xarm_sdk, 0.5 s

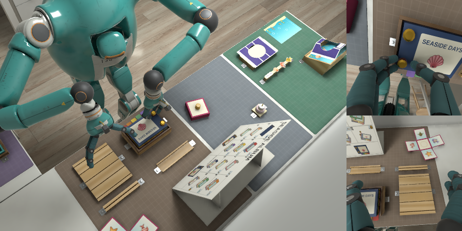R 489 -254 994, 63 -3 -77, -1 -100 3, 126, tips 0 -93 133, 12 92 135, -12 91 135. L 404 -8 879, -1 1 -100, 17 -99 -1, 25, tips 0 22 146, 12 -21 146, -12 -20 147. Base. Camera 914 -427 2016, -34 36 -87, 65 76 6
right.set_servo_cartesian([489.2, -253.5, 994.0, 177.9, -39.3, 0.6])
right.set_gripper_position(850)
right.move_thumb(0.0, -92.7, 133.4)
right.move_index(11.5, 91.9, 135.0)
right.move_middle(-11.5, 91.1, 135.3)
left.set_servo_cartesian([404.1, -8.4, 878.7, -179.6, 0.4, 9.6])
left.set_gripper_position(172)
left.move_thumb(0.0, 21.9, 145.6)
left.move_index(11.5, -20.9, 146.3)
left.move_middle(-11.5, -20.5, 146.8)
base.move(0.0, 0.0, 0.0)

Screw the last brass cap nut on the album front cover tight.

right.set_servo_cartesian([489.2, -253.4, 994.4, 177.8, -39.3, 0.6])
right.move_index(11.5, 91.8, 135.0)
right.move_middle(-11.5, 90.8, 135.2)
left.set_servo_cartesian([405.7, -6.5, 879.0, -179.5, 0.3, 73.9])
left.move_thumb(0.0, 21.3, 145.5)
left.move_index(11.5, -21.0, 146.3)
left.move_middle(-11.5, -20.0, 146.9)
